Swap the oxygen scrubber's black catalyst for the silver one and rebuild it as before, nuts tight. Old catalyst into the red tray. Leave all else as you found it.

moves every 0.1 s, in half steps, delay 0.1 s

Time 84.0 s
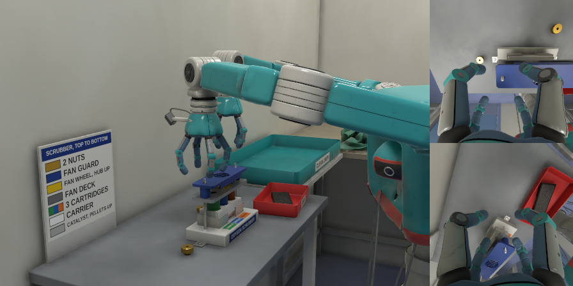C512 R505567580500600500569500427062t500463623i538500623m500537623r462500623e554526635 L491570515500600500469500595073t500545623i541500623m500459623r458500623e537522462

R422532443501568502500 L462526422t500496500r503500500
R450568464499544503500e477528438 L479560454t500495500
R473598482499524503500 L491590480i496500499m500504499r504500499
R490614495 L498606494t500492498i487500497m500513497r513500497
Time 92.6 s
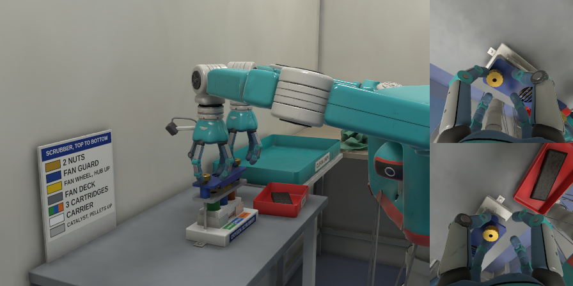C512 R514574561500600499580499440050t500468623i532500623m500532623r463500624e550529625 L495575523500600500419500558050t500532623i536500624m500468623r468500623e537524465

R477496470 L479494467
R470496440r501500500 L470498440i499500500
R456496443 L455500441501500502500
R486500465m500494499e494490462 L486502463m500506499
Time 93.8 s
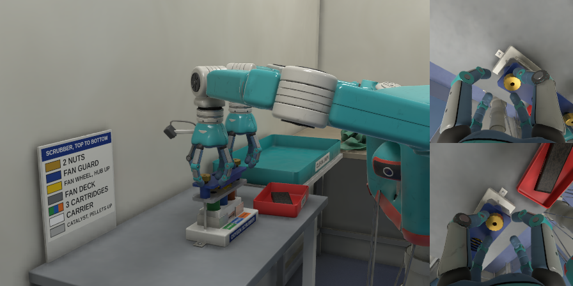C512 R516575555500600499580500439053t500465624i531500623m500531623r468500623e548528620 L497575517500600500419499559054t500536624i532500623m500468623r469500623e538522455

R472496524 L470496525
R445500533 L445500533
R444500546 L445498545
R462500519r506500499 L466498518i495500499
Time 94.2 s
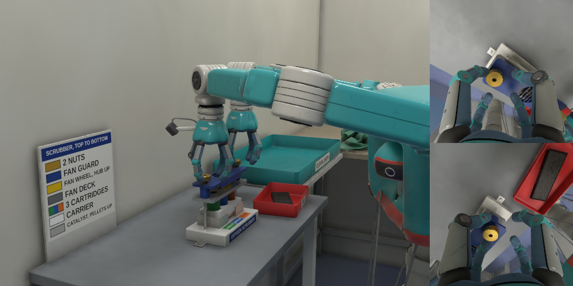C512 R514574561500600499580499440049t500469623i532500623m500531623r463500624e550529625 L495575523500600500419500558050t500532623i536500624m500468623r468500623e537523465

R477496468 L479496467
R470496440r501500500 L469496439
R456496443 L455498441
R486500465m500494499 L486502463m500506499
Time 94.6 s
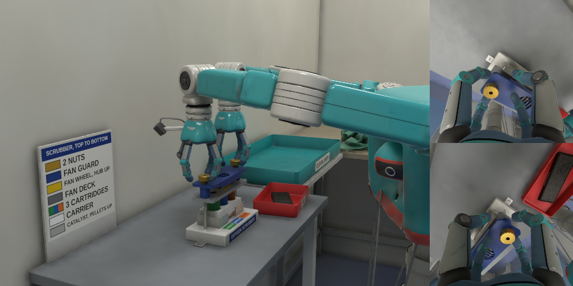C512 R507574559500600499580499440054t500469623i532500623m500537624r469500623e548529618 L489575521500600500419500559055t500532623i532500623m500463624r468500623e537525467

R534498476m500497500e502492499 L534498476
R559494468m500499500 L559492468m500501500
R558494453 L559496455
R540496481i494500499 L539498483r506500499
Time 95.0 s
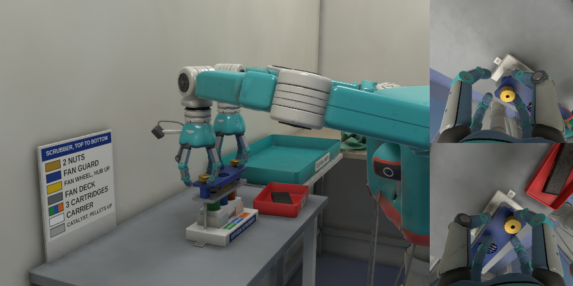C512 R510575553500600500580500440049t500469623i536500624m500531623r468500623e547528613 L491575514500600500419499559050t500532623i532500623m500468623r463500624e537524457

R525500532i497500499 L525498532r503500499
R533500561i499500500 L535496560r501500500
R548498556t500502500 L548496558
R519494534 L518494536t500495499
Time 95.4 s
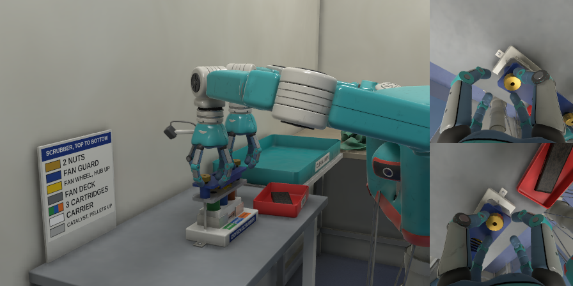C512 R516575555500600499580500440053t500465624i531500623m500531623r468500623e548528620 L497576517500600500419499558054t500536624i532500623m500468623r469500623e538523455

R470496523 L470496523
R445502531 L444502529t500499500
R447500543 L447500543
R467498515r505500499 L470496516t500501500
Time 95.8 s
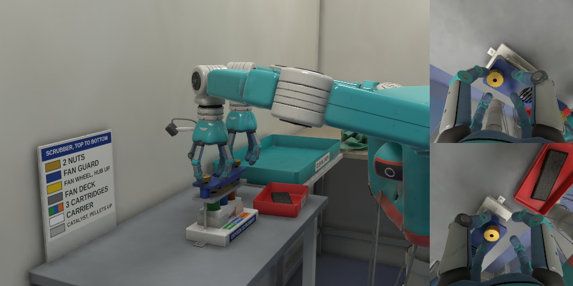C512 R514574561500600499580499440050t500468623i532500623m500531623r464500624e550529624 L495575523500600500419500558049t500531623i535500624m500468623r468500623e537524465

R481496468 L483494468
R473496444r501500500e484492438 L472496442
R458498449 L458500449
R488500470m500496499 L487502468m500505499
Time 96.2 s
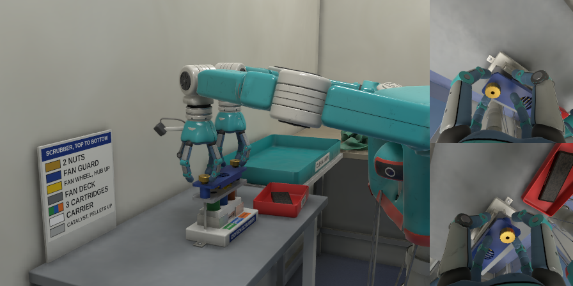C512 R507574559501600500580499440054t500468623i532500623m500535624r469500623e548529618 L489575520500600501419499559054t500532623i532500623m500464624r468500623e537525466

R534498481 L534498481m500502499
R555492469 L555492469m500501500
R553494455 L553496457
R535498484i496500499 L533500485r504500499
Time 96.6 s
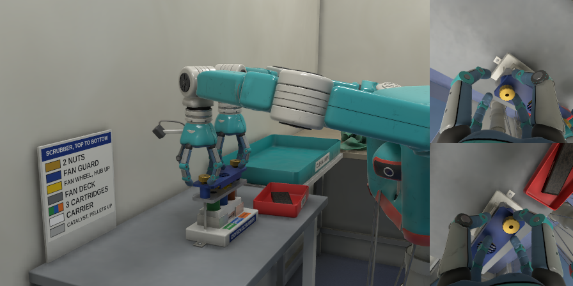C512 R510575553500600500580500439050t500468623i535500624m500532623r468500623e547529614 L492575515500600500419499559050t500532623i532500623m500469623r465500624e537524457

R523498530 L521500531
R531498555 L533496556
R544498551 L546496550t500498500
R516496530t500503499 L516494530
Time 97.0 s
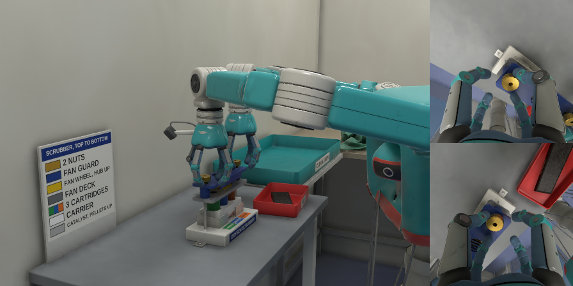C512 R516575556500600499580500439053t500466624i532500623m500532623r468500623e548529620 L497576517500600500419500559053t500535623i532500623m500469623r468500623e538523456

R471496520 L471496520
R449500531e501498502 L449500530
R451500543r502500499 L451498543
R469498514r504500499 L470496516
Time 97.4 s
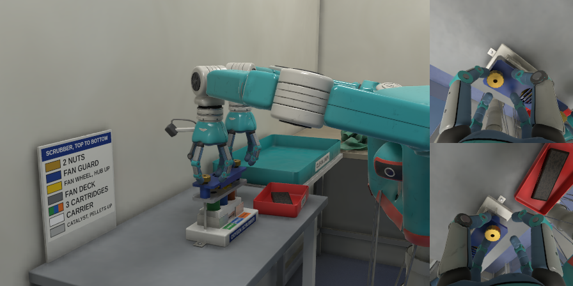C512 R513575561500600500580499440050t500469623i532500623m500532623r465500624e549529624 L495576523500600500419500559049t500531623i535500624m500469623r468500623e537524464

R483496468 L481496468
R473496444r501500500 L471498442
R459496446 L460498450
R497502478 L497502478m500505499
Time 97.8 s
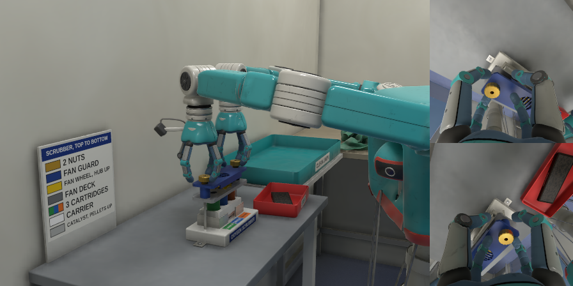C512 R508574559500600499580499440054t500469623i532500623m500536624r469500623e548529618 L489575521500600500419500559054t500531623i532500623m500464624r468500623e537525466

R550498505 L550498505
R552492510 L554492510m500501500
R522496503
hold
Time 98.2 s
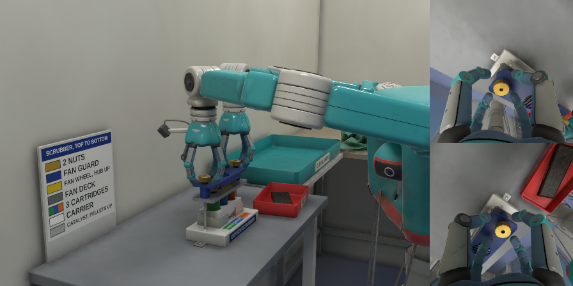C512 R512574557500600500580500440050t500469623i532500623m500532623r469500623e548530619 L493575519499600500419499559049t500531623i532500623m500469623r469500623e537524461

hold
hold
hold
R499496498 L503496501
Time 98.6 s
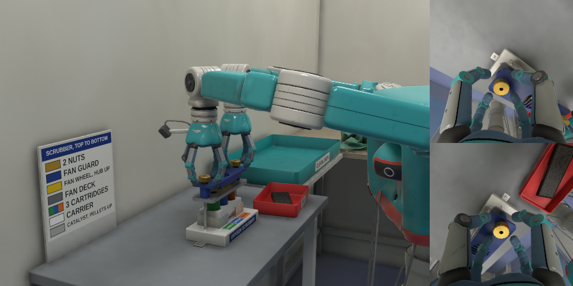C512 R512575557500600499580499439050t500469623i532500623m500532623r469500623e548530619 L493576519500600500419500559049t500531623i532500623m500469623r469500623e537524461

R501496497
hold
R502496499
L502498499
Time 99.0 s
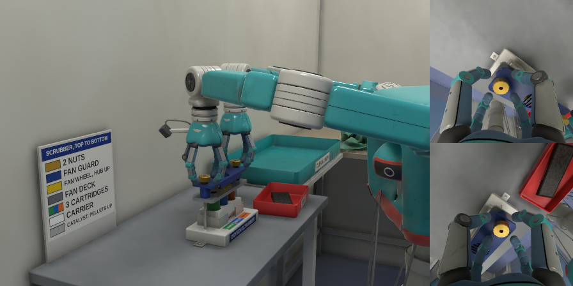C512 R512575557500600499580499439050t500469623i532500623m500532623r469500623e548530619 L493575519500600500419500559049t500531623i532500623m500469623r469500623e537524461

hold
Rt500504500i495500500m500495500r505500500 Lt500495500i495500500m500506500r505500500
L502496499
R502496499t500504500i495500500r505500500 Lt500495500i495500500m500506500r505500500
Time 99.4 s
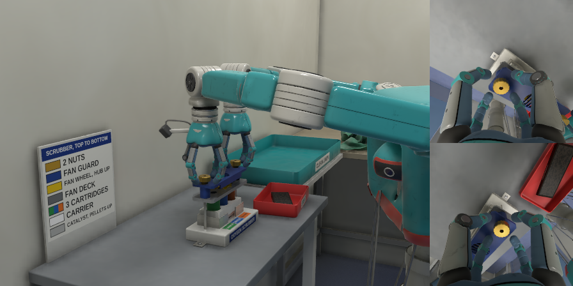C512 R512575557500600499580499439046t500470623i530500623m500530623r470500623e548530619 L493576519500600500419500559045t500529623i530500623m500471624r470500623e537524461

Rt500504500i495500500m500495500r505500500 Lt500495500i495500500m500506500r505500500
Rt500504500i495500500m500495500r505500500 L502496499500498500500t500495500i495500500m500506500r505500500
Rt500504500i495500500r505500500 Lt500495500i495500500m500506500r505500500
Rt500504500i495500500m500495500r505500500 Lt500495500i495500500m500506500r505500500
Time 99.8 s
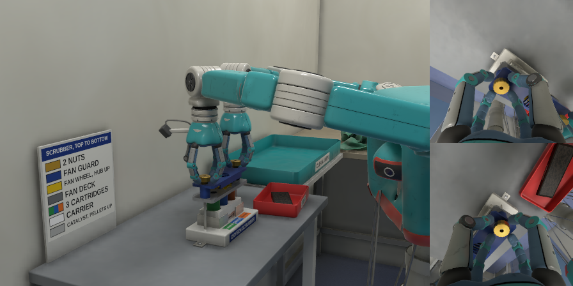C512 R512575557500600499580499439036t500475623i524500623m500524623r476500623e548529619 L493575519500600500419500558032t500523623i524500623m500478624r476500623e537524461

Rt500504500i495500500m500495500r505500500 Lt500495500i495500500m500506500r505500500
Rt500504500i495500500m500495500r505500500 Lt500495500i495500500m500506500r505500500
Rt500504500i495500500m500495500r505500500 Lt500495500i495500500r505500500
R502496499500504500500t500504500i500500499m500495500r505500500 L502496499500506500500t500500499i494500500m500501499r505500500
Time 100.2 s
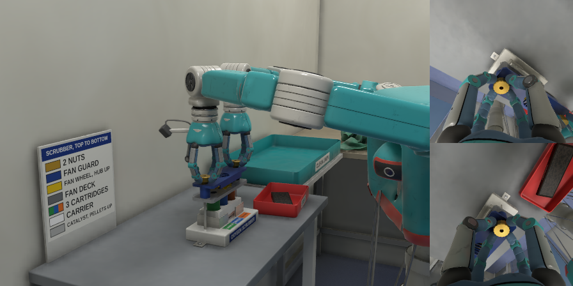C512 R512574557500600500580499439026t500480623i520500624m500519623r481500623e548529619 L493575519500600500419500558023t500518624i519500624m500482624r481500623e537524461

R502498499500514500500t500501500i497500499m500499499r502500499 L502498499500516500500t500498499i497500499m500505498r502500499
R502498499501530502500t500513493i478500488m500480489r521500488e503490501 L503498501500530500500t500484491i479500488m500524486r521500488
R503498501501550502500t500523485i464500475m500467476r533500475 L503498501500548500500t500472481i464500471m500539469r536500471
R503496501500562500500t500526482i461500470m500464472r536500471 L503496501500562500500t500465472i457500456m500545454r543500457e502496499
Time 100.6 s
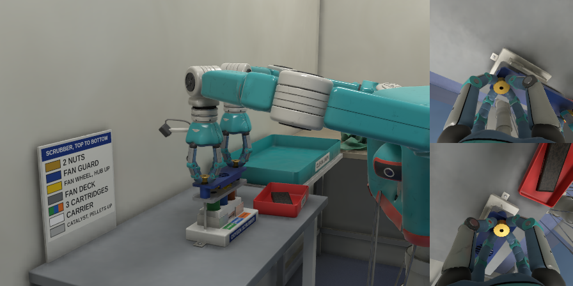C512 R512575557500600500569500428022t500481623i519500623m500517622r484500623e548529619 L493575519500600500429500571020t500517623i517500623m500484624r483500623e537524461

R503496501500568500500t500529480i459500466m500464470r537500468 L503494501498568501500t500467473i458500458m500544455r542500458
R502494499500556500500t500530477i458500462m500461464r540500463 L503494501501556502500t500467474i458500459m500544456r542500460
R502494499500528500500t500530477i458500460m500460462r541500461 L503494501501528502500r541500460
Rr541500460
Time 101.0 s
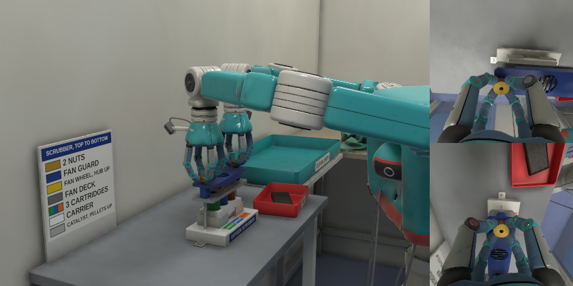C512 R512575557500600500534500406019t500483621i517500622m500516622r485500622e548527619 L493576519500600501464500593019t500516622i516500622m500484623r484500622e537524461

hold
hold
R502494499500512500500 L502494499500514500500
R502494499500522500500 L502494499500524500500
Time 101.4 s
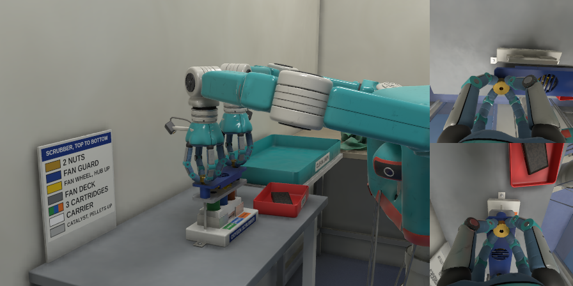C512 R512575557500600500533500406019t500484621i517500622m500516622r485500622e548527619 L493576519500600500465500594019t500516622i516500622m500484623r484500622e537524461

R502494499500526500500 L503494501500526500500
R502494499500526500500 L503494501500526500500
R502496499500518500500 L502494499500520500500
hold
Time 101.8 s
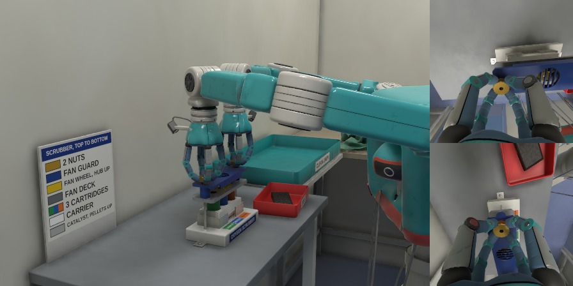C512 R512575557500600500519500402019t500483621i517500622m500516622r485500622e548527619 L493576519501600500478500598019t500516622i517500622m500483623r484500622e537525461

hold
Rt500524484i464500473m500466474r534500473 Lt500474483i464500472m500538470r536500473
Rt500509495i486500493m500486493r514500493 Lt500490495i486500493m500516492r514500493
Rt500499500i501500500m500501500r499500500 Lt500501500i501500500m500499500r499500500
R502496499t500498500i502500500m500502500r498500500 Lt500502500i502500500m500498500r498500500
R502496499501506502500t500497500i502500500m500503500r497500500 Lt500503500i502500500m500498500r498500500
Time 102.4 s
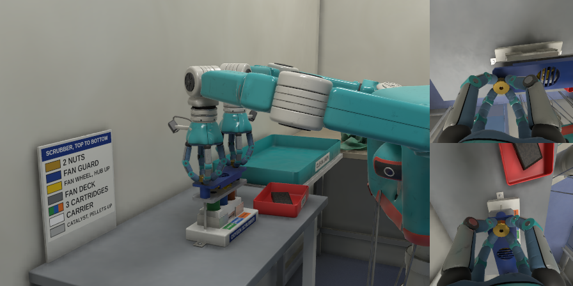C512 R512575557500600500518500402023t500481622i519500623m500518622r483500623e548527619 L493575519500600500480500598024t500518623i519500623m500481624r481500623e537525461

R502494499t500497500i503500500m500503500r497500500 L504494499t500503499i503500499m500497499r497500499
R503476501500502500500t500487500i513500499m500514500r485500500 L504476499t500513500i512500500m500487499r488500500
R506456500t500479501i522500500m500521501r478500501 L505456496t500520501i521500500m500479499r480500500
R524436503t500473501i527500500m500528501r472500501 L513436483t500526500i526500500m500474499r474500500
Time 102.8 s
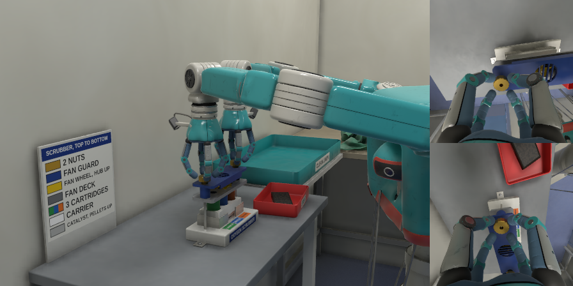C512 R512571557500600500516500401038t500473622i526500623m500525623r475500623e548526619 L493572519500600500482500598038t500526623i525500623m500474624r475500623e537524461

R546424504t500480500i522500500m500523500r477500500 L524426463t500521500i523500500m500477500r477500500
R571426506t500488500e521454527 L537426439
R589438509 L547440426t500506500
R576456509 L541456434
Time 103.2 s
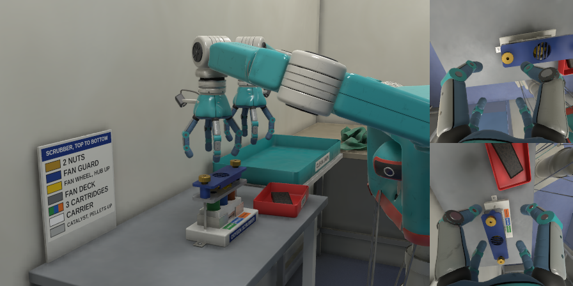C512 R523557558500600500515500401087t500450623i550500623m500549623r450500623e551518622 L499558509500600500482500598087t500550623i550500623m500450624r451500623e540517453

R552470506 L529470455500500500500
R527484504 L514484479r499500500
hold
L502498499
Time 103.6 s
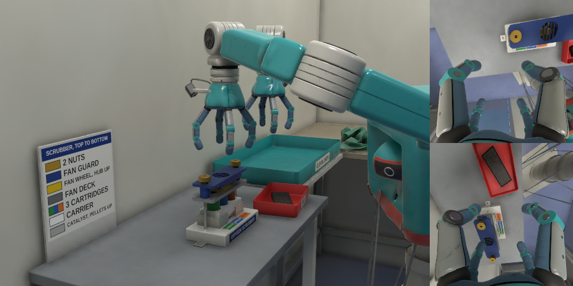C512 R532552559500600500515500401089t500449623i551500623m500551623r449500623e554514626 L504553501500600500482500598090t500551623i551500623m500448624r449500623e544513442

hold
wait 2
R502500499
hold
hold
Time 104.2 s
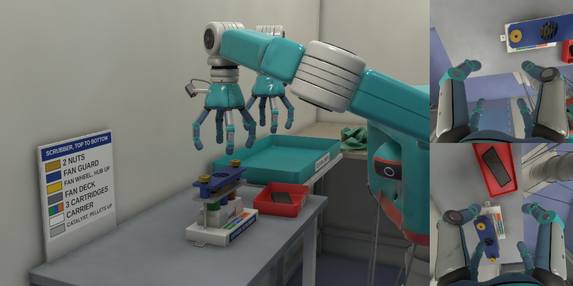C512 R532552559500600500515500401089t500449623i551500623m500551623r449500623e554514626 L504553501500600500482500598090t500551623i551500623m500448624r449500623e544513442

hold
hold
hold
hold
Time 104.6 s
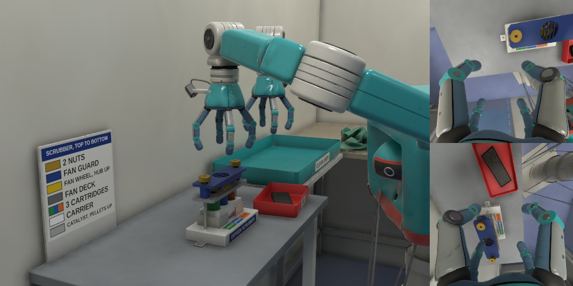C512 R532552559500600500515500401089t500449623i551500623m500551623r449500623e554514626 L504553501500600500482500598090t500551623i551500623m500448624r449500623e544513442

hold
hold
hold
hold
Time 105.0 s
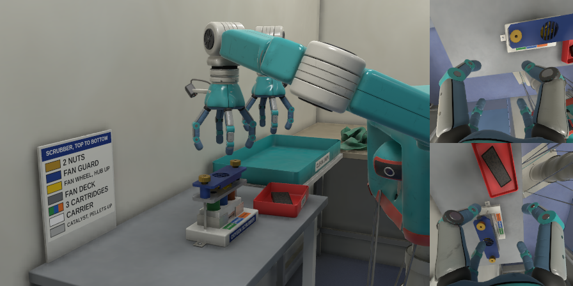C512 R532552559500600500515500401089t500449623i551500623m500551623r449500623e554514626 L504553501500600500482500598090t500551623i551500623m500448624r449500623e544513442

done
